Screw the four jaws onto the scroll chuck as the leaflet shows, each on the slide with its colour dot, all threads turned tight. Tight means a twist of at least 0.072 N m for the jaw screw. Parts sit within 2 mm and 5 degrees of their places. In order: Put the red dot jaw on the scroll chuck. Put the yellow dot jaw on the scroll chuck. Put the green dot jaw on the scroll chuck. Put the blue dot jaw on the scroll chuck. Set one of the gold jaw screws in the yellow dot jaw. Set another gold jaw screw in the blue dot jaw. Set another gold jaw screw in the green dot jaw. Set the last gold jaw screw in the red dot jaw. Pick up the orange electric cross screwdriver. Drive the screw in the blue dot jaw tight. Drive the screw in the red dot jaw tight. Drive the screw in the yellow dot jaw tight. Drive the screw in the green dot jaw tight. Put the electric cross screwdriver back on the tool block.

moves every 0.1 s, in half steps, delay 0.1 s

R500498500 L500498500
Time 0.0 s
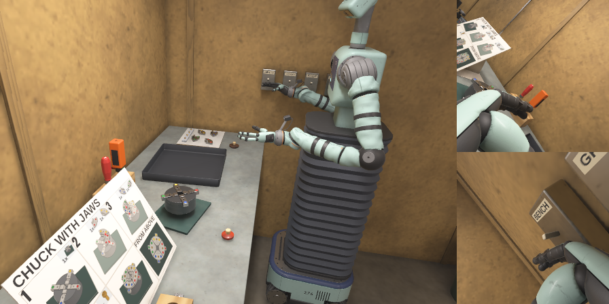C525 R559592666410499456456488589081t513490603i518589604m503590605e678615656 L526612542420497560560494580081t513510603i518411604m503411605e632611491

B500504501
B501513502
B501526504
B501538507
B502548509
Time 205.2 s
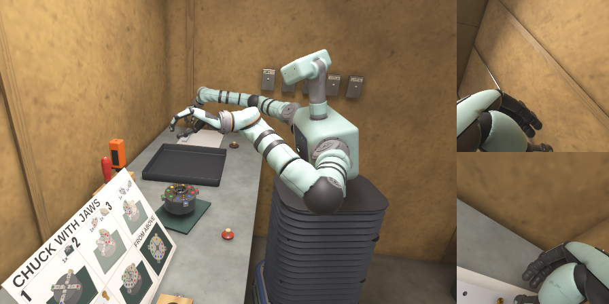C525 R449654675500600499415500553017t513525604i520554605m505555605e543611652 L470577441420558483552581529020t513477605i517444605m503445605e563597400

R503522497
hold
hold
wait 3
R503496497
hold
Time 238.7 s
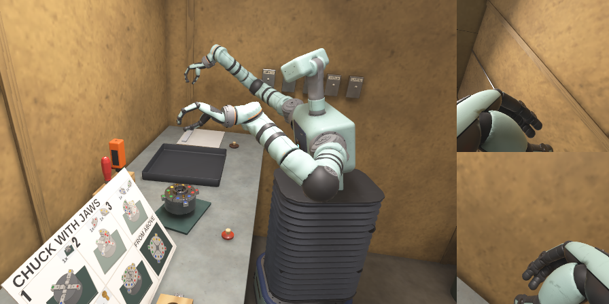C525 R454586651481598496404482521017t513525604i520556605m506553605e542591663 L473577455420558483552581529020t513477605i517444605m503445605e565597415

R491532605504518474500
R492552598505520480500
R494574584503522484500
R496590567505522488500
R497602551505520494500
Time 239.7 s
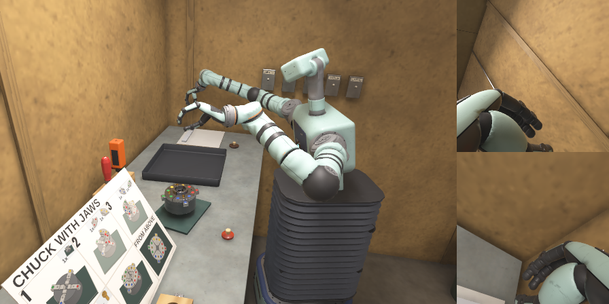C525 R450635685500600500413500550017t513525604i520556605m506553605e543606665 L473577455420558483552581529020t513477605i517444605m503445605e565597415

R502594510500506500500
R503586506501506501500
R501566501
R503542500
R503520497
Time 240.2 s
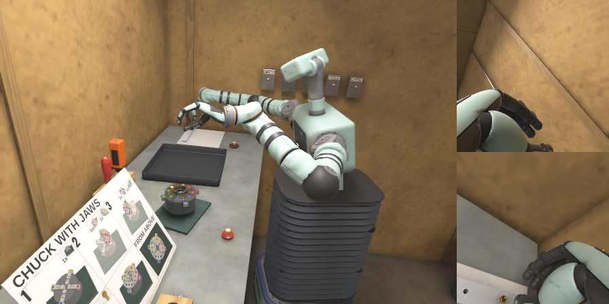C525 R450656687500600500416500554017t513525604i520556605m506553605e544614665 L473577455420558483552581529020t513477605i517444605m503445605e565597415

hold
hold
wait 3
R503494497
hold
hold
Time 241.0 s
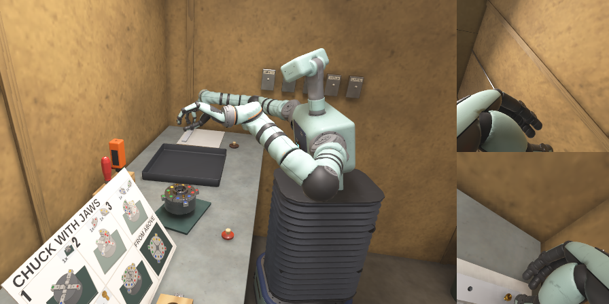C525 R450657686500600500416500554017t513525604i520556605m506553605e545615665 L473577455420558482552581529020t513477605i517444605m503445605e565597415

hold
R503508500
R503522500
R503528500
R501530499
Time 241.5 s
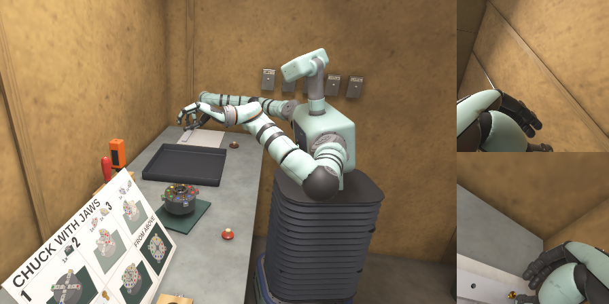C525 R450661687500600500416500554017t513525604i520556605m506553605e544617665 L473577455420558482552581529020t513477605i517444605m503445605e565597415

R503524497
R504514498500500500500
R503506500
hold
hold
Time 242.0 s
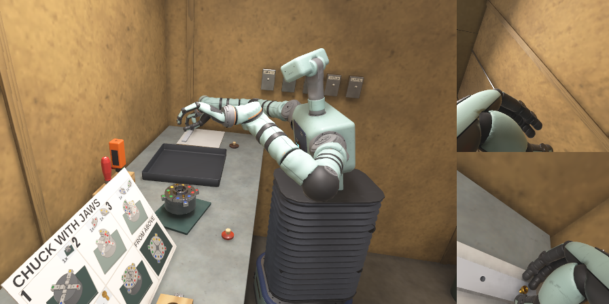C525 R450666687500600500416500554017t513525604i520556605m506553605e544619665 L473577455420558482552581529020t513477605i517444605m503445605e565597415

hold
Rt500503500i500496500m500496500
hold
Rm500496500
Rt500503500i500496500m500495500
Rt500503500i500496500
Ri500496500m500495500
